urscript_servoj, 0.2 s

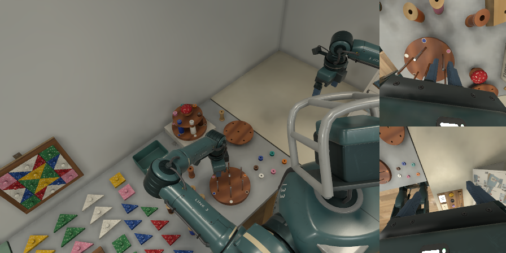R joints 31 103 -10 119 -70 103 -153, 302 -419 304, 0 0 -100, 0 -100 0, 110. L joints 104 10 -122 95 -77 60 -43, 429 18 85, 0 1 -100, 87 -50 0, 22. Torso joints 378. Base. Camera -31 387 1089, 55 -33 -77, -63 -77 -12
servoj([0.5450, 1.7891, -0.1802, 2.0720, -1.2190, 1.7999, -2.6787]) # right
rq_move(0) # right
servoj([1.8203, 0.1799, -2.1349, 1.6578, -1.3409, 1.0534, -0.7444]) # left
rq_move(204) # left
set_torso([0.378])
set_base([0.000, 0.000, 0.0000])

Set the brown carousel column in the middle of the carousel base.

servoj([0.5458, 1.7893, -0.1816, 2.0727, -1.2194, 1.7989, -2.6785]) # right
servoj([1.8512, 0.1932, -2.1089, 1.6665, -1.3134, 1.0863, -0.7564]) # left
set_base([0.000, 0.000, 0.0001])
